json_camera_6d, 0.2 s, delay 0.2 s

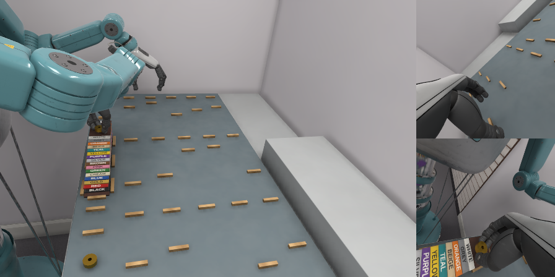R -298 -32 812, -9 85 52, -81 -36 46, 17, tips 13 31 124, 23 64 125, 6 62 124. L -212 -182 1034, -10 85 52, -96 5 -26, 66, tips 15 -7 124, 21 -87 126, 4 -87 125. Base. Camera 512, 10 -85 -52
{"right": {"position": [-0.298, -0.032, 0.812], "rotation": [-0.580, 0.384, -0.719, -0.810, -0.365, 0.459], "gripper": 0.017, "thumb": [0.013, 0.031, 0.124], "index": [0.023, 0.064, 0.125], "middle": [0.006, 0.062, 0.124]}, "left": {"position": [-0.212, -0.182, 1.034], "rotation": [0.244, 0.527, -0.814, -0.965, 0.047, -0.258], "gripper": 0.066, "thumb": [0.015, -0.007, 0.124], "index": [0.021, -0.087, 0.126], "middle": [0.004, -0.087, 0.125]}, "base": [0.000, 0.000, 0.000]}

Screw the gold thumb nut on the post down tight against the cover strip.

{"right": {"position": [-0.301, -0.031, 0.810], "rotation": [-0.977, 0.024, -0.211, -0.191, -0.530, 0.826], "gripper": 0.002, "thumb": [0.016, 0.038, 0.122], "index": [0.023, 0.060, 0.124], "middle": [0.006, 0.060, 0.123]}, "left": {"position": [-0.212, -0.183, 1.034], "rotation": [0.244, 0.528, -0.814, -0.965, 0.047, -0.258], "gripper": 0.065, "thumb": [0.015, -0.007, 0.124], "index": [0.021, -0.087, 0.126], "middle": [0.004, -0.087, 0.125]}, "base": [0.000, 0.000, 0.000]}
